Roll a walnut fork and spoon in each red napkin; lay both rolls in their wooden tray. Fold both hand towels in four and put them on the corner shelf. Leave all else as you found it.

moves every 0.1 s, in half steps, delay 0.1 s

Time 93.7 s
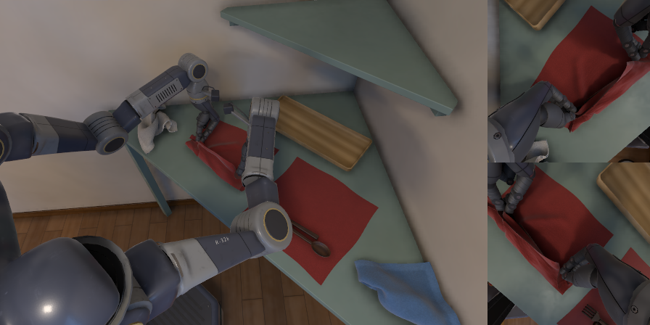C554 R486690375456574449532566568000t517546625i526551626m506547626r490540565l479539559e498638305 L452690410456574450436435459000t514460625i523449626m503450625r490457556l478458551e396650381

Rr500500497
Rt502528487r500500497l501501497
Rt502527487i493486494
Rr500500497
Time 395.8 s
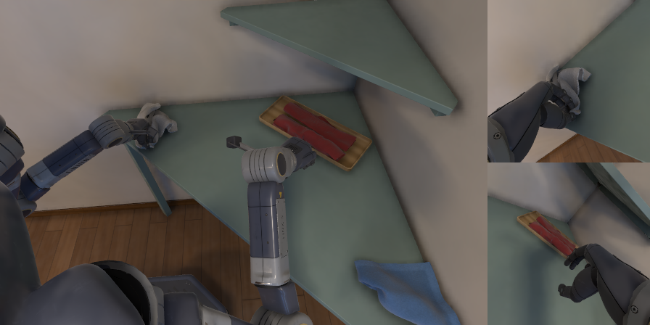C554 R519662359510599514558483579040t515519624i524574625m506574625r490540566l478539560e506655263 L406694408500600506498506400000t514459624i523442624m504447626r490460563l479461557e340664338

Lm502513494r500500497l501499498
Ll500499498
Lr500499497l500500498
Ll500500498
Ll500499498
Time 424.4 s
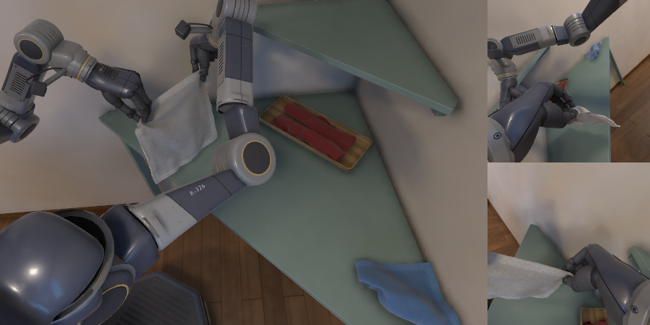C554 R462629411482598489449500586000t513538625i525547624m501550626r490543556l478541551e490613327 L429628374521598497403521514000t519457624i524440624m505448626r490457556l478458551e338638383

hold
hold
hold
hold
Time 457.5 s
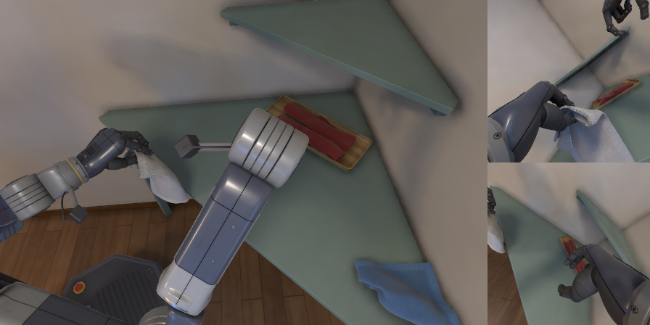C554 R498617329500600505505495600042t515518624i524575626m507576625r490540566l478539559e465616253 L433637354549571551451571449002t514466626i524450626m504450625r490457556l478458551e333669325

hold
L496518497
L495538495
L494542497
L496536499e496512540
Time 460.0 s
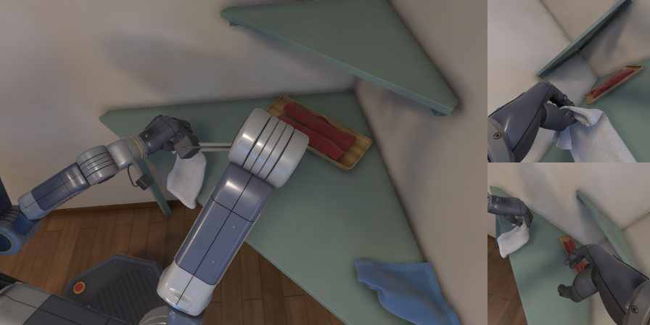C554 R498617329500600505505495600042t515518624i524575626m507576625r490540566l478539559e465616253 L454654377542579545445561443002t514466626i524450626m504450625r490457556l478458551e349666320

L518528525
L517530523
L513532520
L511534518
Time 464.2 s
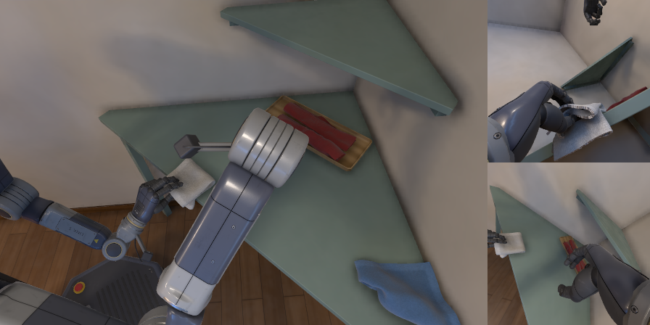C554 R498617329500600505505495600042t515518624i524575626m507576625r490540566l478539559e465616253 L438690363568521570486598485012t515467624i524439626m506439625r490459562l479460556e332674346

Lt500501500i500501499r500500502
L496498499t500504500i500497500m500497500r500500502
L491500493t500505500i500495500m500495500r500500502l500500501
L484502485
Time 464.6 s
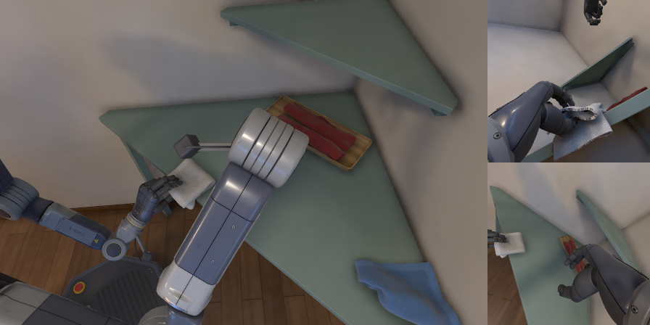C554 R498617329500600505505495600042t515518624i524575626m507576625r490540566l478539559e465616253 L438690363568521570486598485021t515471624i524435625m506436625r490459564l478460558e331674347

L482504483
L482504485r500500501l501501501
L482506485
L482508483t500505500i500496500m500496500
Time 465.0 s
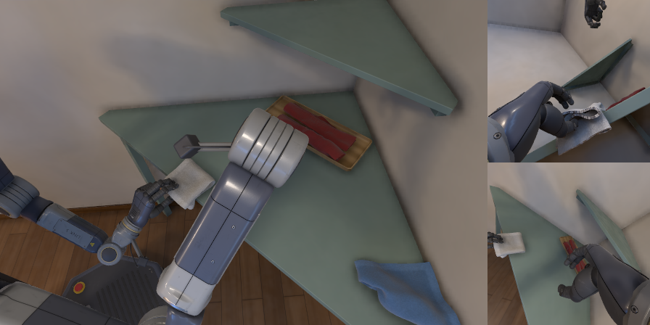C554 R498617329500600505505495600042t515518624i524575626m507576625r490540566l478539559e465616253 L435691359568521570486598485030t515475624i524430625m506431625r490460566l478461559e331674348

L481508481505502497500t500513500i500488500m500487500
L481510481507502493500t500520500i500481500m500480500
L480514483507500493500m500484500
L480514483507500493500
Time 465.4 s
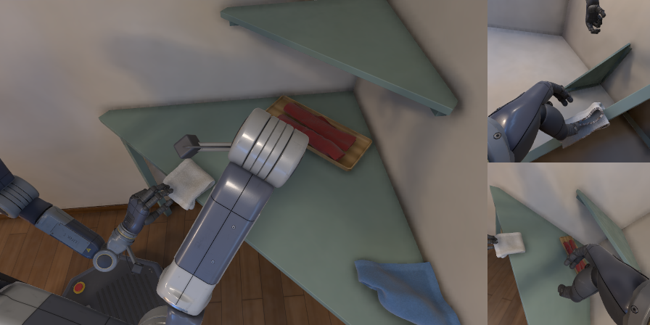C554 R498617329500600505505495600042t515518624i524575626m507576625r490540566l478539559e465616253 L432692356569518570487598487045t515483624i524423625m506423625r490460566l479461560e331674347

L484516487507502491500
L489516492507502493500
L495516495505500497500
L498516498
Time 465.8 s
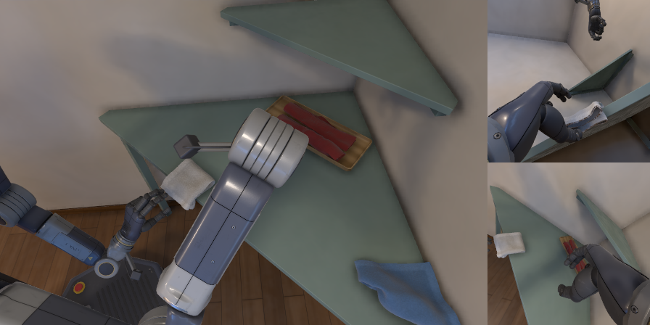C554 R498617329500600505505495600042t515518624i524575626m507576625r490540566l478539559e465616253 L429696352571509570493600493070t515496624i524411625m506411625r490460566l479461560e333674341

L499518504
L499516504
L499510504
hold
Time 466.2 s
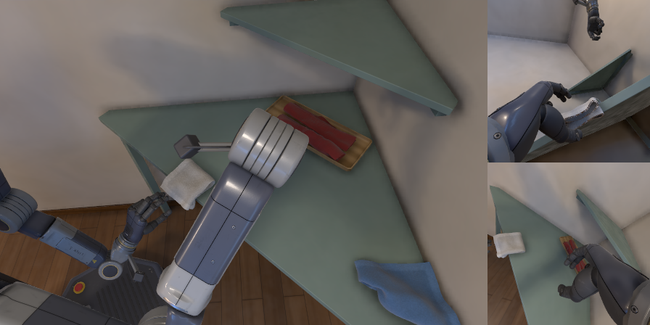C554 R498617329500600505505495600042t515518624i524575626m507576625r490540566l478539559e465616253 L429700352571508570494600494070t515496624i524411625m506411625r490460566l479461560e336673336

hold
hold
L508496511
L519494523
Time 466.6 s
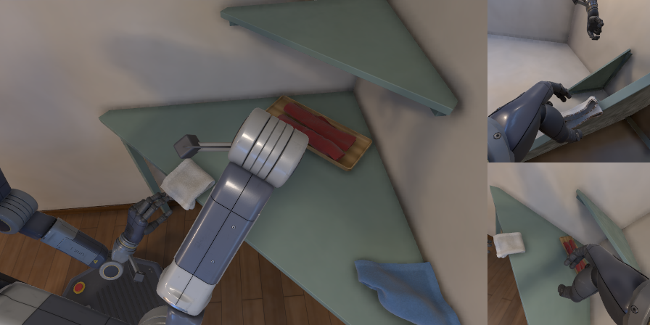C554 R498617329500600505505495600042t515518624i524575626m507576625r490540566l478539559e465616253 L429700352571509570494600494070t515496624i524411625m506411625r490460566l479461560e336673336

L520494525
L518496525
L518498525500502498500
L518500525
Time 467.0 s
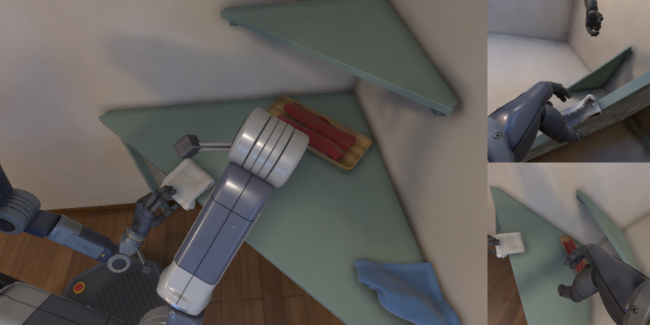C554 R498617329500600505505495600042t515518624i524575626m507576625r490540566l478539559e465616253 L434699358571508570494600494070t515496624i524411625m506411625r490460566l479461560e338673336

L519500523
L517498521
L512498516
L506498511
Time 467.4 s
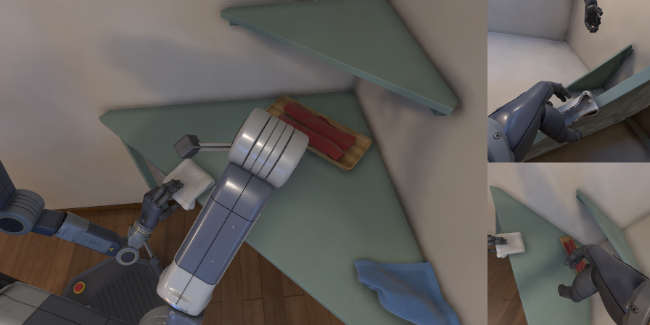C554 R498617329500600505505495600042t515518624i524575626m507576625r490540566l478539559e465616253 L439699363571508570494600494070t515496624i524411625m506411625r490460566l479461560e343672335

L503494505
L500490502
L496486501
L494482499
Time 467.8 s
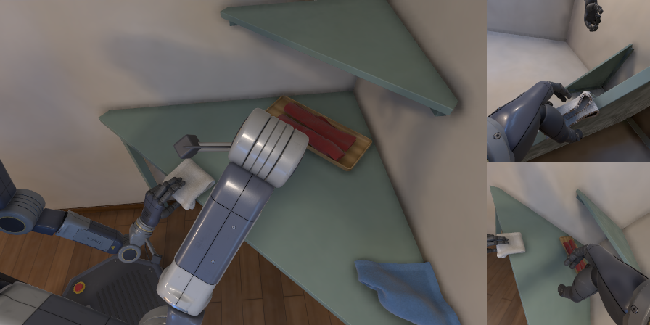C554 R498617329500600505505495600042t515518624i524575626m507576625r490540566l478539559e465616253 L440698364571508570494600494070t515496624i524411625m506411625r490460566l479461560e343672335

L494480497
L494482497
L493484495
L493484493
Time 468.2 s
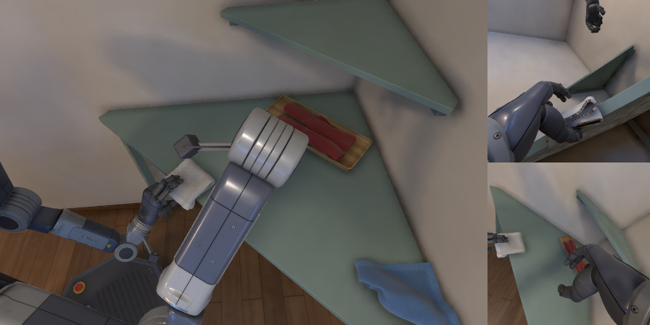C554 R498617329500600505505495600042t515518624i524575626m507576625r490540566l478539559e465616253 L439694363571508570494600494070t515496624i524411625m506411625r490460566l479461560e339673337

L495490495
L496496499
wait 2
Lt500495500i500505500m500504500
Lt500494500i500506500m500505500
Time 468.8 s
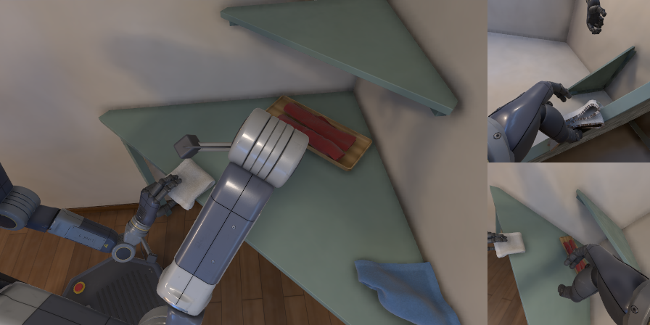C554 R498617329500600505505495600042t515518624i524575626m507576625r490540566l478539559e465616253 L438693363571508570494600494070t515496624i524411625m506411625r490460566l479461560e337673339

Li500506500m500505500
Lt500495500i500506500m500505500
Lt500495500i500506500m500505500
Lm500505500
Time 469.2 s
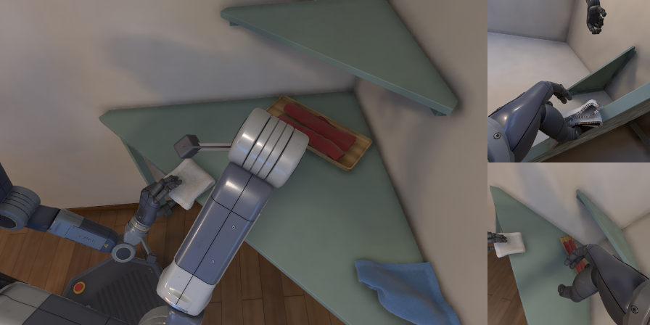C554 R498617329500600505505495600042t515518624i524575626m507576625r490540566l478539559e465616253 L438693363571508570494600494059t515490624i524418625m506416625r490460566l479461560e337673339

Lt500496500i500505500m500505500
Lt500496500i500505500m500505500
Lt500496500m500505500
Lt500496500i500504500m500505500
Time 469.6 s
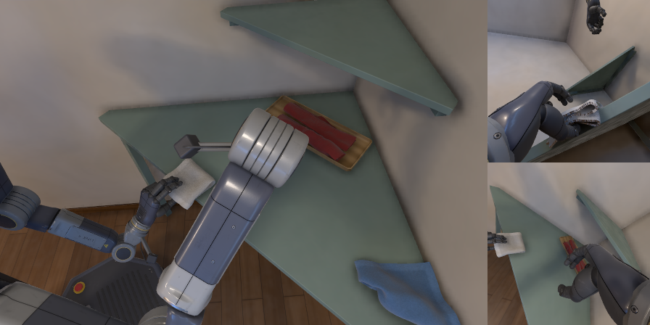C554 R498617329500600505505495600042t515518624i524575626m507576625r490540566l478539559e465616253 L438693363571508570494600494047t515485624i524424625m506422625r490460566l479461560e337673339

Lt500496500i500504500m500505500
Lt500496500i500504500m500505500
Lt500496500i500504500m500505500
Lt500496500i500504500m500505500
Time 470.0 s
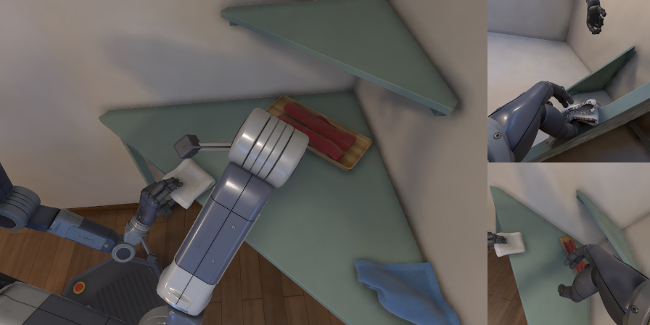C554 R498617329500600505505495600042t515518624i524575626m507576625r490540566l478539559e465616253 L438693363571508570494600494039t515482624i524429625m506428625r490460566l479461560e337673339

Lt500496500i500504500m500505500
Lt500496500i500504500m500505500
Lt500495500i500504500m500505500
Lt500495500i500504500m500505500
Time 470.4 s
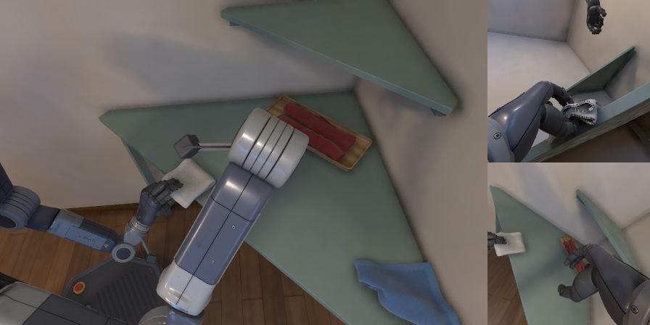C554 R498617329500600505505495600042t515518624i524575626m507576625r490540566l478539559e465616253 L438693363571508570494600494028t515477624i524434625m506435625r490460566l479461560e337673339

Lt500495500i500504500m500505500
Lt500495500i500504500m500505500
Lt500495500i500504500m500505500
Lt500494500i500505500m500505500
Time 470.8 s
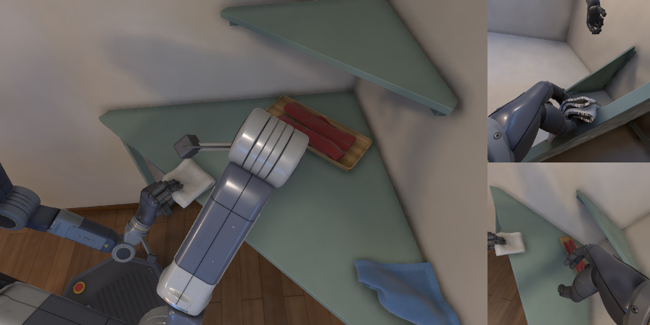C554 R498617329500600505505495600042t515518624i524575626m507576625r490540566l478539559e465616253 L438693363571508570494600494018t515472625i524438625m506440625r490460566l479461560e337673339

Lt500494500i500505500m500506500
Lt500493500i500506500m500506500
Lt500496499i499506500m500507499
Li499507500m500508499
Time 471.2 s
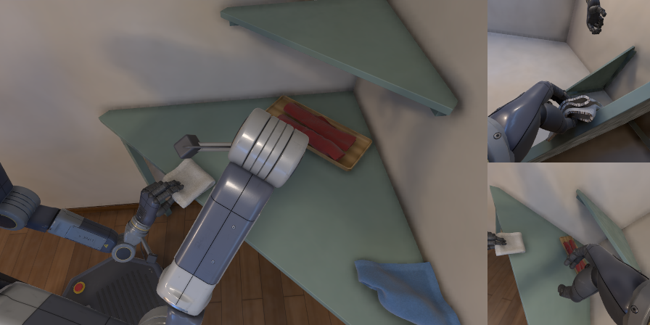C554 R498617329500600505505495600042t515518624i524575626m507576625r490540566l478539559e465616253 L438693363571508570494600494013t514471626i525442626m507444627r490460566l479461560e337673339

Li499508499m499508499
Lt501495499i499509498
Lt502486497m499506496r500500499l500500499
Lt503477494i497509496m499509494r500500497l500500498
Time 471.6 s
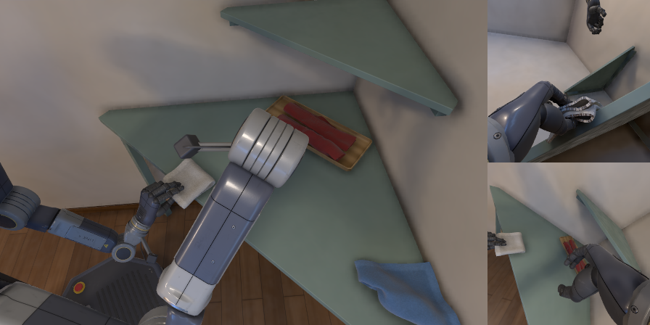C554 R498617329500600505505495600042t515518624i524575626m507576625r490540566l478539559e465616253 L438693363571508570494600494010t514473626i524447627m507449627r490460566l479461560e337673339

Lt504470490i496511495m499512492l501500497
Lt504472491r500500497
Lr500500497l501499497
Lr500500497
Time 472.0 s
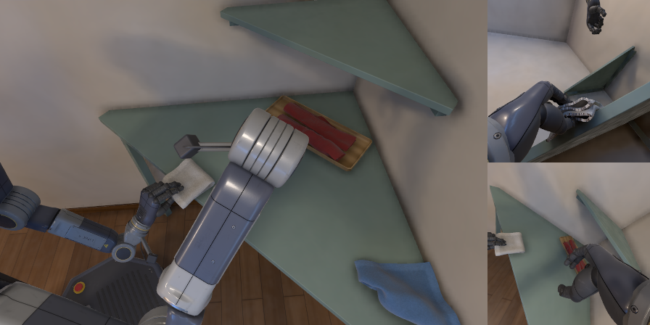C554 R498617329500600505505495600042t515518624i524575626m507576625r490540566l478539559e465616253 L439693363571508570494600494007t513470625i523448626m508449627r490460563l479461557e337673339

Lm497512493r500500497l500500498
Lr500500497l500500498
Ll500500498
Lm500513493r500499497l500499498
Ll500499498
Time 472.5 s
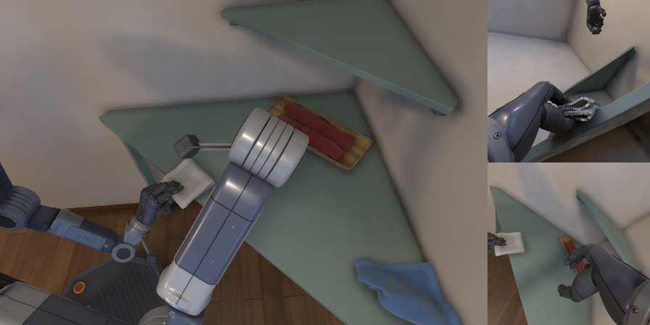C554 R498617329500600505505495600042t515518624i524575626m507576625r490540566l478539559e465616253 L439693363571508570494600494007t512470625i523448626m504448627r490460558l479460553e337673339

L496500501
Lr499499499l500499499
Ll500499499
L496498501r500499499
Lr500499499
hold
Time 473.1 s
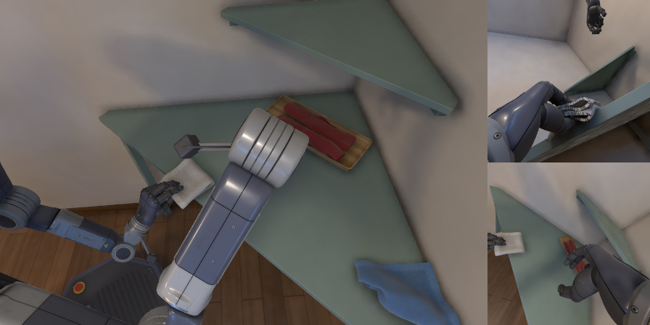C554 R498617329500600505505495600042t515518624i524575626m507576625r490540566l478539559e465616253 L438693363571508570494600494007t512470625i523448626m503449626r490458557l478459551e337673339

Lr500499499
L498488502498500502500
L498474502495500503500
L498464502
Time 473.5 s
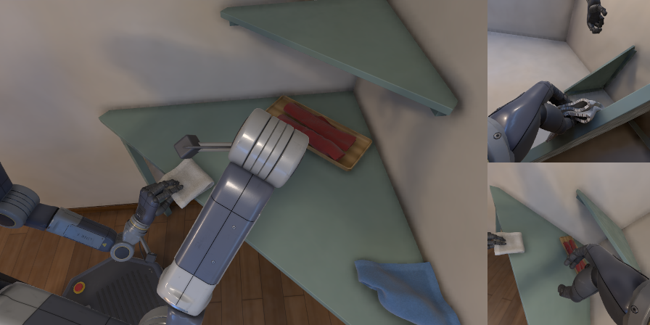C554 R498617329500600505505495600042t515518624i524575626m507576625r490540566l478539559e465616253 L438691363571510570493600493007t512470625i523448626m503449626r490457556l478459551e335674340

L499460504497500504500
L499456506495500503500
L499454506495502503500
L498448510
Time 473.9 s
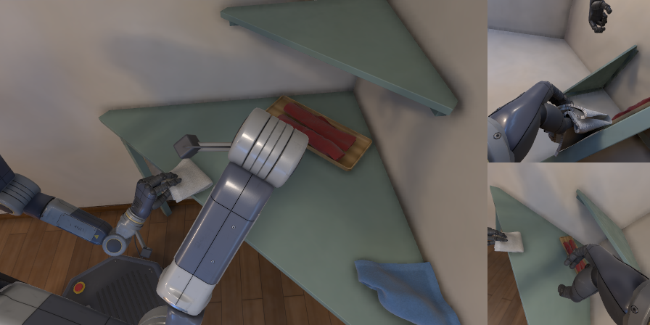C554 R498617329500600505505495600042t515518624i524575626m507576625r490540566l478539559e465616253 L439683364571514569490599490007t512470625i523448626m503449626r490457556l478459551e331675350

L498444512498504502500
L496440515495504503500e504490580
L495434519495504503500e499488569
L494430523497504504500e495486560
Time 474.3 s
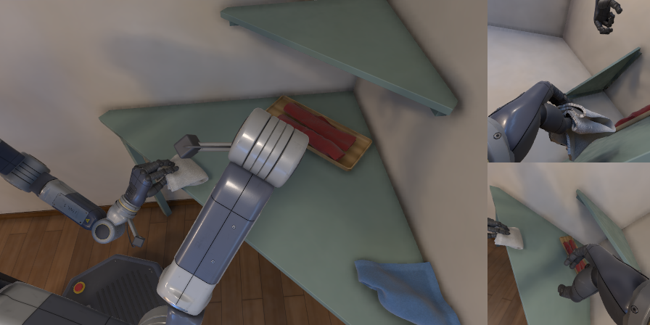C554 R498617329500600505505495600042t515518624i524575626m507576625r490540566l478539559e465616253 L439671367572518567487598488007t512470625i523448626m503449626r490457556l478459551e332673367

L494430523497506504500e492484551
L496452515
L495480505
hold
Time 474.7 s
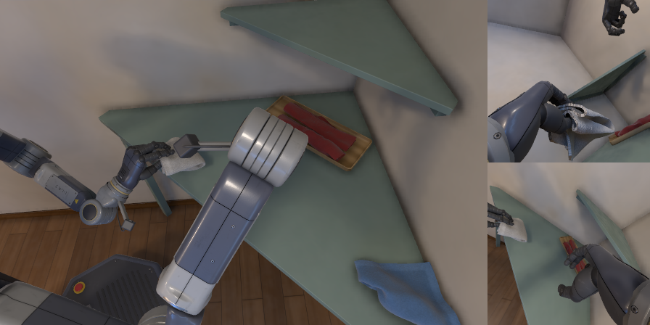C554 R498617329500600505505495600042t515518624i524575626m507576625r490540566l478539559e465616253 L438659370574520564485598487007t512470625i523448626m503449626r490457556l478459551e331670378

hold
hold
hold
hold
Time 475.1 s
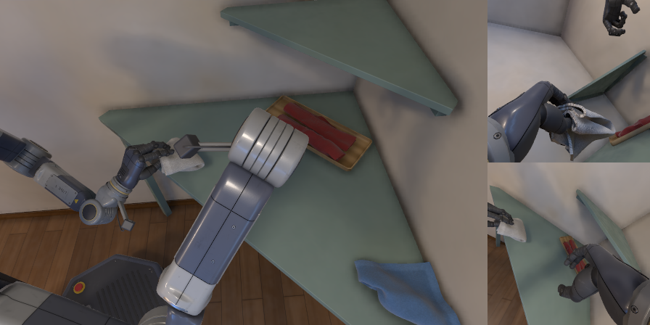C554 R498617329500600505505495600042t515518624i524575626m507576625r490540566l478539559e465616253 L438659370574520564485598487007t512470625i523448626m503449626r490457556l478459551e331670378

hold
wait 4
L498466514498502502500
L496436528495504503500
L493424531495506505500
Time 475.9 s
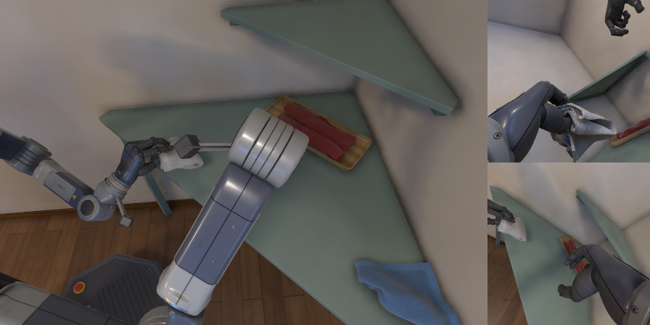C554 R498617329500600505505495600042t515518624i524575626m507576625r490540566l478539559e465616253 L438656371574521564484598486007t512470625i523448626m503449626r490457556l478459551e330670379

L493426529e487492518
L496426528498504502500e487496506
L496428526498504502500e491498505
L494428525500504502500e494500501
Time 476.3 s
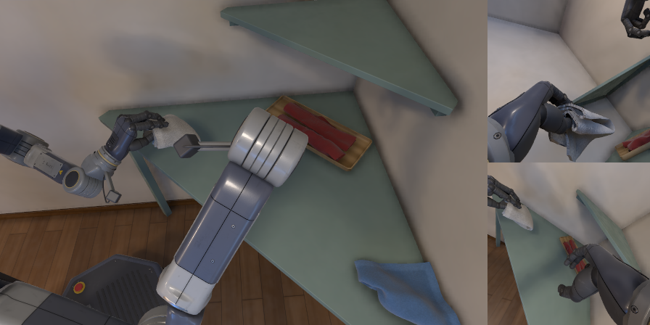C554 R498617329500600505505495600042t515518624i524575626m507576625r490540566l478539559e465616253 L438638378576525560480597484007t512470625i523449626m503449626r490457556l478459551e328668384

L494428527500504502500
L495428530498504502500
L496428528498504502500
L495428530498504500500
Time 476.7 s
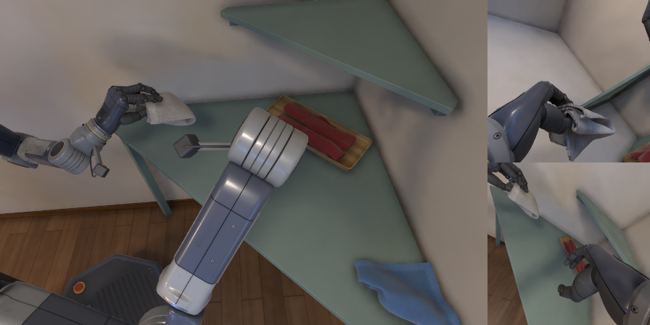C554 R498617329500600505505495600042t515518624i524575626m507576625r490540566l478539559e465616253 L437625384577528558478596484007t512470625i523449626m503449626r490457556l478459551e327668383

L495428530500504500500
L493428529500504502500e539488533
L493428531e546470566
L495426534498504500500
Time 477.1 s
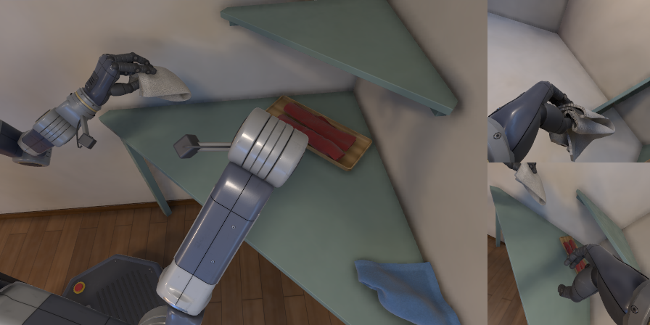C554 R498617329501600505505495600042t515518624i524575626m507576625r490540566l478539559e465616253 L437609390578529555476596483007t513471625i523449626m503449626r490457556l478459551e334668384

L495426534498504502500
L495426534498504502500
L495430530
L495456517500502500500e518458543
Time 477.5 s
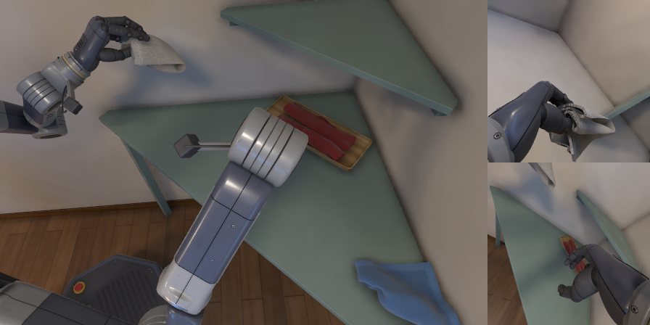C554 R498617330501600505505495600042t515518624i524575626m507576625r490540566l478539559e465616253 L436591399580531552474595483007t513471625i523449626m503450626r490457556l478459551e344657401

hold
hold
hold
hold
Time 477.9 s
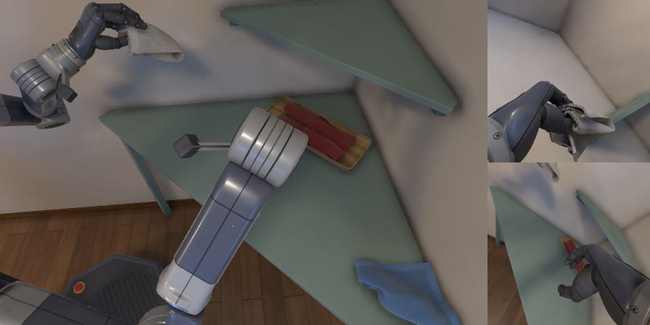C554 R498617329501600505505495600042t515518624i524575626m507576625r490540566l478539559e465616253 L436588400580531551474595483007t513471625i523449626m503450626r490457556l478459551e346652406

hold
hold
L498500498
hold
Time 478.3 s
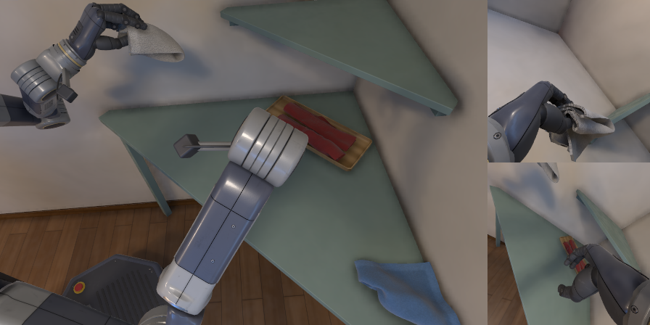C554 R498617330500600505505495600042t515518624i524575626m507576625r490540566l478539559e465616253 L436588400580531551474595483007t513471625i523449626m503450626r490457556l478459551e346652406

hold
hold
hold
B502496502
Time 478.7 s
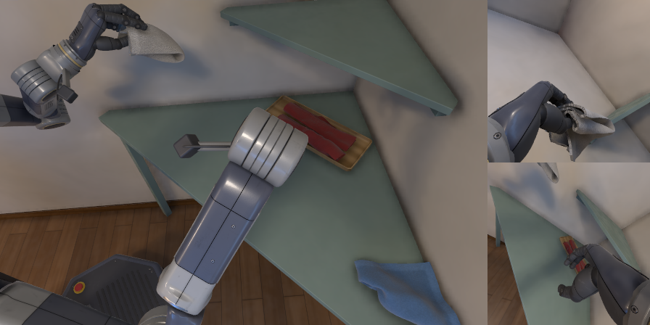C554 R498617329500600505505495600042t515518624i524575626m507576625r490540566l478539559e465616253 L436588400580531551474595483007t513471625i523449626m503450626r490457556l478459551e346652406

B505488506
B509479510
B514469514
B518461519
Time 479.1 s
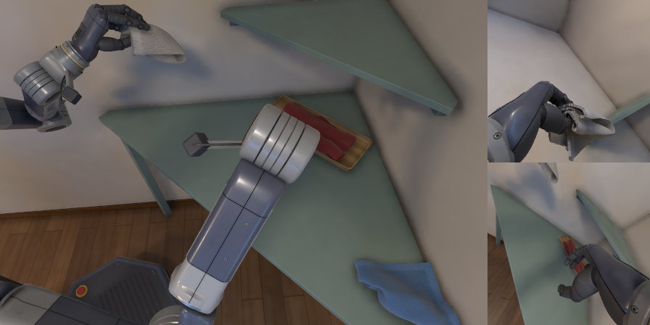C554 R502617330501600505503495600042t515518624i524575626m507576625r490540566l478539559e470616253 L439588398579531553475595483007t513471625i523449626m503450626r490457556l478459551e348652403

B521454523
B523449525
B526444527
B527441529
